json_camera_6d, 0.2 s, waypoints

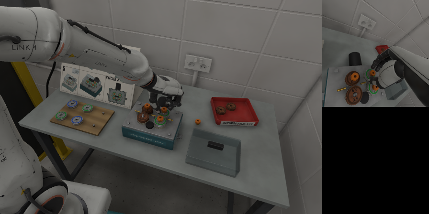R 13 1 829, 1 72 69, 83 -39 40, 29, tips 21 41 177, 34 91 179, 9 92 178, -14 57 94, -30 55 84. Base. Camera 699, 4 -73 -68
{"arm": {"position": [0.013, 0.001, 0.829], "rotation": [-0.561, -0.572, 0.598, 0.828, -0.394, 0.399], "gripper": 0.029, "thumb": [0.021, 0.041, 0.177], "index": [0.034, 0.091, 0.179], "middle": [0.009, 0.092, 0.178], "ring": [-0.014, 0.057, 0.094], "little": [-0.030, 0.055, 0.084]}, "base": [0.000, 0.000, 0.000]}

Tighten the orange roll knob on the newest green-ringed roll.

{"arm": {"position": [0.013, -0.001, 0.828], "rotation": [-0.677, -0.526, 0.515, 0.736, -0.482, 0.476], "gripper": 0.029, "thumb": [0.022, 0.041, 0.177], "index": [0.034, 0.091, 0.178], "middle": [0.009, 0.092, 0.178], "ring": [-0.014, 0.057, 0.094], "little": [-0.030, 0.055, 0.085]}, "base": [0.000, 0.000, 0.000]}
